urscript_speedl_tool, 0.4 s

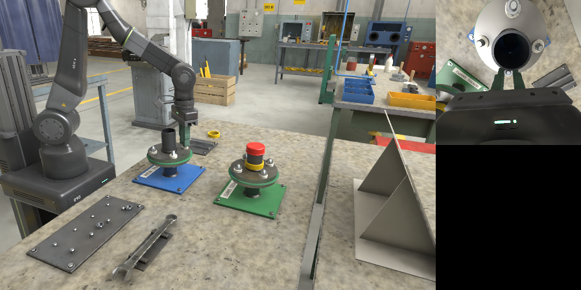R -105 397 932, 0 100 0, -52 0 85, 18. Base. Camera 523, 1 40 92, 100 -3 0

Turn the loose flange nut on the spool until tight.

speedl(in_tool([0.000, 0.000, 0.000, 0.00, 0.00, 0.01]), a=5)
rq_move(178)
set_base([0.000, 0.000, 0.000])
